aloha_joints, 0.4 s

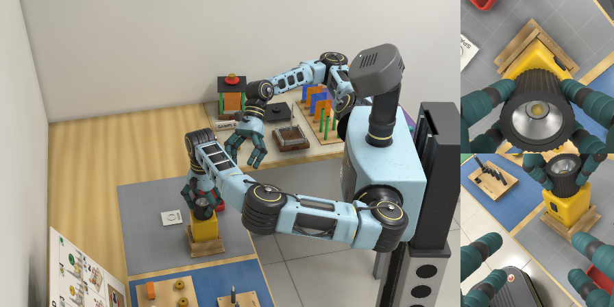R joints 36 86 -32 131 -60 52 -111, 399 -160 203, 22 74 -64, 86 -46 -24, 57, tips 19 -37 131, 19 37 131, -19 36 131, -19 -36 131. L joints 100 5 -97 69 -79 87 -148, 508 -29 147, 0 0 -100, -85 52 -1, 35, tips 19 26 130, 19 -25 130, -19 -27 131, -19 28 131. Torso joints 643. Base. Camera 379 1243 1302, 3 -79 -61, -100 -3 -1
[1.748, 0.092, -1.693, 1.210, -1.372, 1.527, -2.583, 0.31, 0.019, 0.026, 0.130, 0.019, -0.025, 0.130, -0.019, -0.027, 0.131, -0.019, 0.028, 0.131, 0.624, 1.509, -0.551, 2.295, -1.054, 0.915, -1.940, 0.51, 0.019, -0.037, 0.131, 0.019, 0.037, 0.131, -0.019, 0.036, 0.131, -0.019, -0.036, 0.131, 0.643, 0.000, 0.000, 0.000]

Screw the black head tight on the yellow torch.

[1.747, 0.085, -1.691, 1.200, -1.374, 1.541, -2.669, 0.18, 0.018, 0.014, 0.127, 0.020, -0.007, 0.124, -0.018, -0.005, 0.124, -0.018, 0.005, 0.124, 0.624, 1.509, -0.551, 2.296, -1.055, 0.914, -1.938, 0.51, 0.019, -0.037, 0.131, 0.019, 0.037, 0.131, -0.019, 0.037, 0.131, -0.019, -0.036, 0.131, 0.643, 0.000, 0.000, 0.000]
